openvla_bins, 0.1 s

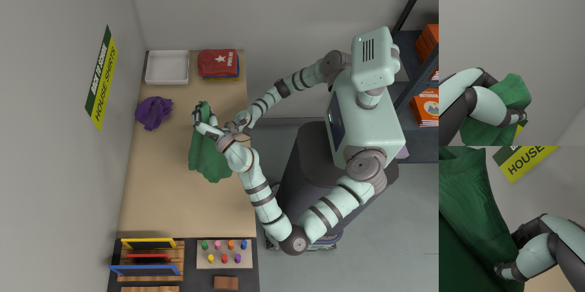R -38 8 1263, -30 85 -43, -95 -30 8, 24, tips 13 20 104, 18 57 105, 4 57 105. L -52 -120 939, -18 -91 38, 95 -6 31, 0, tips 13 -30 105, 17 -42 105, 4 -41 106. Base. Camera 2129, -1 -52 -86

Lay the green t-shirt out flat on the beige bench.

128 128 128 128 128 128 53 128 129 128 128 127 128 128 127 128 128 128 128 128 128 128 0 128 128 128 128 128 128 128 128 128 128 128 128
